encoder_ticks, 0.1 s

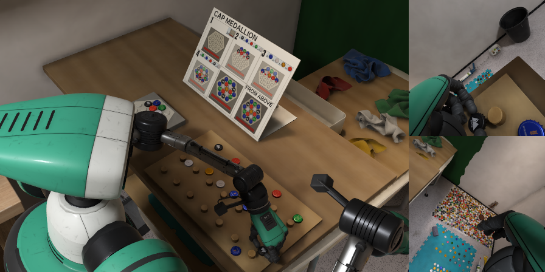R joints 34 106 13 103 106 -87 16, 409 -422 1225, 0 0 -100, 100 0 0, 96, tips 15 -12 123, 21 106 124, 4 106 125, -13 107 122, -28 104 102. L joints 78 11 -80 90 78 -61 -14, 420 -164 867, 0 2 -100, -2 100 2, 12, tips 18 -27 107, 18 -65 108, 6 -43 72, -9 -40 64, -21 -40 58. Torso joints 222. Base. Camera -70 -586 1914, 41 58 -70, 82 -57 0
2434,3259,2195,3216,3253,1058,2229,96,15,-12,123,21,106,124,4,106,125,-13,107,122,-28,104,102,2936,2172,1141,3073,2939,1353,1884,12,18,-27,107,18,-65,108,6,-43,72,-9,-40,64,-21,-40,58,222,0,0,2048

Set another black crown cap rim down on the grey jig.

2434,3259,2195,3216,3253,1057,2229,96,15,-12,123,21,106,124,4,106,125,-13,107,122,-28,104,102,2941,2171,1145,3074,2942,1347,1886,0,17,-29,105,19,-60,106,6,-43,69,-9,-40,61,-21,-40,55,222,0,0,2048
